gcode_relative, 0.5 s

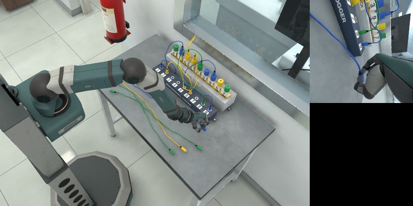R 585 -415 856, 3 -57 -82, 100 -3 6, 3, tips 18 34 106, 18 59 108, 6 44 64. Base. Camera -70 -766 2125, 38 42 -82, 73 -68 -1

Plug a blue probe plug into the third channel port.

G91 G1 X24.4 Y66.0 Z40.3 A14.5 B-10.9 C-10.2 S0.0
M100 (thumb) -0.1 0.0 -0.5
M100 (index) -0.3 0.0 -0.5
M100 (middle) 0.0 1.0 -1.3
